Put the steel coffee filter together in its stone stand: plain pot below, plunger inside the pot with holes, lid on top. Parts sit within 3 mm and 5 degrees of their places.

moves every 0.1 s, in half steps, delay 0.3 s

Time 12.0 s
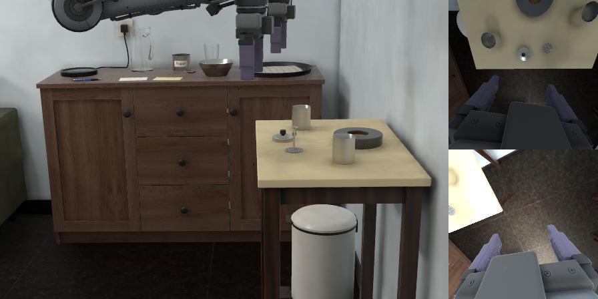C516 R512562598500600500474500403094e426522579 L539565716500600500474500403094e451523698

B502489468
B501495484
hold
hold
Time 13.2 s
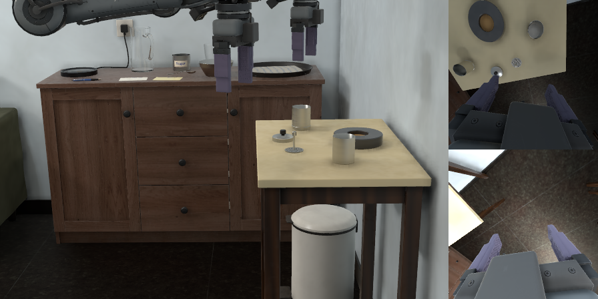C516 R503562570500600500457500410094e414522565 L551565681500600500457500410094e461523676

R500544500e500540500 L500544500e500540500
R500550500e497542500 L500552500e498542499
R500546500e498542499 L500546500e498540499
R500540500e500540500 L500540500e500540500
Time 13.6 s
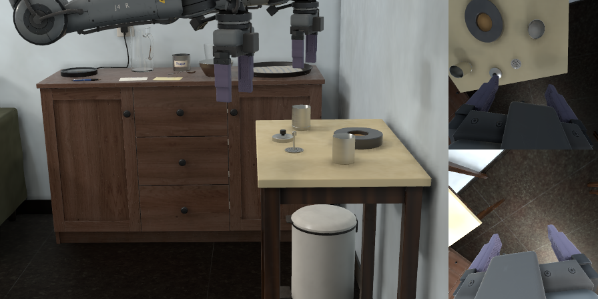C516 R503567570500600500457500410094e414526565 L551570681500600500457500410094e461527676

R500538500e500540500 L500538500e499540502
R500538500e500540500 L500540500e499540502
R500540500e500540500 L500540500e500540500
R500542500e500540500 L500540500e500540500
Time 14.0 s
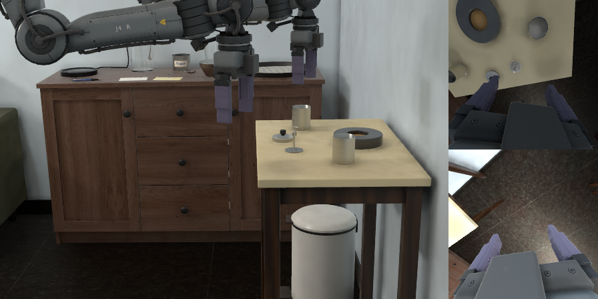C516 R503577570500600500457500410094e413535564 L551580681500600500457500410094e461537676

R500538500e500540500 L500538500e500540500
R500538500e500540500 L500538500e500540500
R500540500e500540500 L500540500e500540500
R500538500e500540500 L500538500e500540500
